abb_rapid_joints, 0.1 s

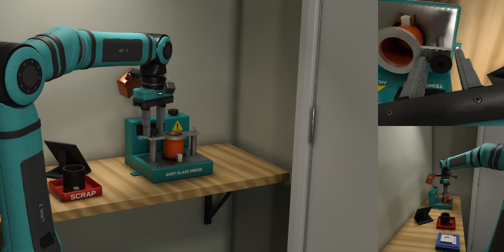R joints 9 -13 109 0 84 -74, 516 -69 133, 0 0 -100, -91 41 0, 39. Camera -1045 -707 573, 92 31 -25, 33 -94 2
MoveAbsJ [8.6,-13.2,109.1,-0.1,83.9,-74.4], vmax, fine, tool0;
g_MoveTo 39.0;

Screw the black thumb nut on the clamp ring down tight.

MoveAbsJ [8.7,-13.1,108.9,0.1,84.1,-107.2], vmax, fine, tool0;
